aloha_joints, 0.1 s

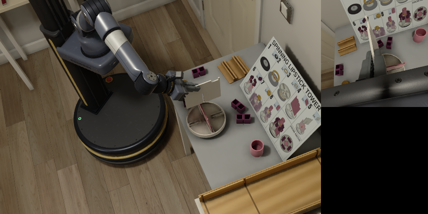R joints 26 49 56 55 70 86, 690 -116 292, 51 60 -62, 77 -64 0, 3. Torso joints 511. Base. Camera 1237 -880 1636, -39 39 -83, 85 51 -15
[0.452, 0.862, 0.970, 0.952, 1.220, 1.509, 0.03, 0.511, 0.000, 0.000, 0.000]

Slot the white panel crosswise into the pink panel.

[0.462, 0.886, 0.970, 0.956, 1.228, 1.473, 0.00, 0.511, 0.000, 0.000, 0.000]
